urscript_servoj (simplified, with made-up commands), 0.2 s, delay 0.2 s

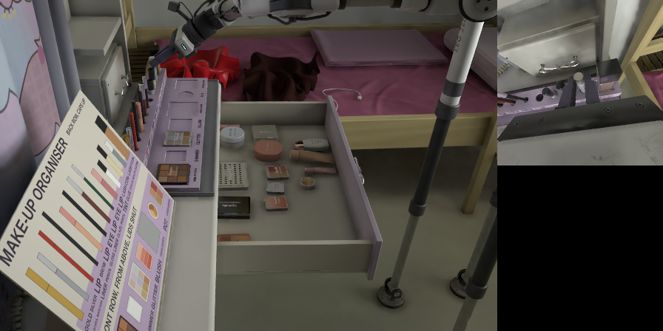R joints 6 90 115 75 144 61 81, 869 -416 231, 80 -13 -59, -16 -99 -1, 16. Torso joints 667. Base. Camera 884 899 804, -17 -80 -58, -98 20 2
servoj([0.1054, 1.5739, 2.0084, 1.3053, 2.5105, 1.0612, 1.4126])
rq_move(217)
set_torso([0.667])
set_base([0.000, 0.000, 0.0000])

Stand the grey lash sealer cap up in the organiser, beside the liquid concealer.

servoj([0.1221, 1.5279, 2.0330, 1.2672, 2.5515, 1.0397, 1.3829])
rq_move(228)
